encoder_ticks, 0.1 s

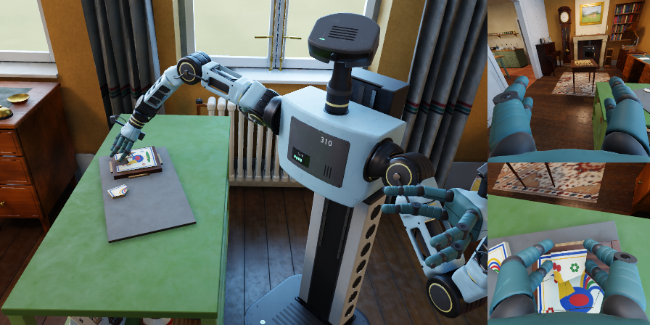R joints -39 119 -48 67 -121 -36 2, 363 -747 845, 58 -17 -79, -44 -89 -13, 42, tips 19 -30 130, 19 29 130, -19 33 131, -19 -33 131. L joints 16 41 62 130 -80 92 -100, 361 371 1241, 85 -52 -7, -52 -85 -7, 112, tips 19 66 131, 19 -66 131, -19 -66 131, -19 66 131. Torso joints 649. Base. Camera 872 533 1644, -57 -62 -54, -75 67 2
1602,3407,1504,2813,670,1636,2069,42,19,-30,130,19,29,130,-19,33,131,-19,-33,131,2233,2514,2753,3531,1141,3099,906,112,19,66,131,19,-66,131,-19,-66,131,-19,66,131,649,0,0,2048

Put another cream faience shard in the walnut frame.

1583,3398,1516,2794,668,1641,2085,42,19,-30,130,19,28,130,-19,28,130,-19,-28,130,2233,2514,2753,3531,1141,3099,906,112,19,66,131,19,-66,131,-19,-66,131,-19,66,131,649,0,0,2048
